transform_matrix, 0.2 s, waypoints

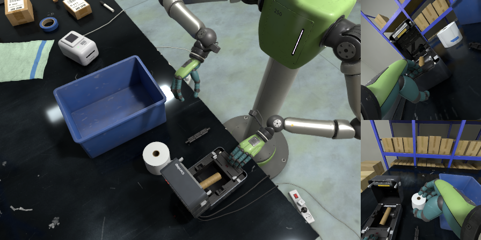R 543 -85 342, 32 52 -79, 92 -36 14, 41, tips 15 19 124, 21 75 125, 4 76 125, -12 77 122, -27 79 109. L 481 148 60, 48 -4 -88, -87 8 -48, 61, tips 15 -12 124, 21 -89 125, 4 -89 126, -13 -85 122, -27 -84 109. Camera 985 386 1225, -34 -40 -85, -74 68 -3
right matrix: 0.208 0.924 0.321 0.543 0.778 -0.355 0.517 -0.085 0.592 0.143 -0.793 0.342; gripper: 0.041; thumb: 0.015 0.019 0.124; index: 0.021 0.075 0.125; middle: 0.004 0.076 0.125; ring: -0.012 0.077 0.122; little: -0.027 0.079 0.109
left matrix: -0.088 -0.873 0.479 0.481 -0.996 0.076 -0.044 0.148 0.002 -0.481 -0.877 0.060; gripper: 0.061; thumb: 0.015 -0.012 0.124; index: 0.021 -0.089 0.125; middle: 0.004 -0.089 0.126; ring: -0.013 -0.085 0.122; little: -0.027 -0.084 0.109

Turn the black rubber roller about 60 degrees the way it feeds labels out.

right matrix: 0.073 0.953 0.296 0.549 0.844 -0.217 0.491 -0.063 0.531 0.214 -0.820 0.321; gripper: 0.044; thumb: 0.015 0.017 0.124; index: 0.021 0.076 0.125; little: -0.027 0.080 0.109
left matrix: -0.086 -0.885 0.458 0.470 -0.996 0.074 -0.043 0.149 0.004 -0.460 -0.888 0.053; gripper: 0.046; index: 0.021 -0.077 0.125; middle: 0.004 -0.076 0.125; ring: -0.013 -0.080 0.122
